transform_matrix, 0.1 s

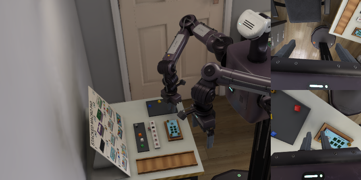R 309 -341 78, 0 1 -100, -39 92 1, 24. L 402 192 443, 0 0 -100, 0 -100 0, 110. Base. Camera 877 1077 1532, -20 -74 -65, -94 33 -9
right matrix: -0.921 -0.388 0.000 0.309 -0.388 0.921 0.006 -0.341 -0.002 0.005 -1.000 0.078; gripper: 0.024
left matrix: 1.000 0.000 -0.001 0.402 0.000 -1.000 0.001 0.192 -0.001 -0.001 -1.000 0.443; gripper: 0.110
base: 0.000 0.000 0.000

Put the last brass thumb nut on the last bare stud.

right matrix: -0.800 -0.600 0.000 0.284 -0.600 0.800 -0.002 -0.395 0.001 -0.001 -1.000 0.078
left matrix: 1.000 0.000 -0.002 0.402 0.000 -1.000 0.000 0.192 -0.002 0.000 -1.000 0.443
